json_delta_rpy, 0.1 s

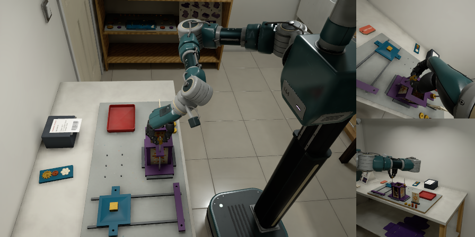R 510 -24 218, 0 1 -100, 99 -10 0, 10, tips 15 35 124, 24 59 125, 7 60 125, -10 41 58, -21 40 52. Base. Camera 609 552 916, -18 -68 -71, -98 20 6

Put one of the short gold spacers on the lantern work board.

{"arm": {"position": {"x": -0.1, "y": 0.2, "z": 11.5}, "grip": 0.00, "ring": {"ring_x": -0.9, "ring_y": 0.7, "ring_z": -0.4}}}
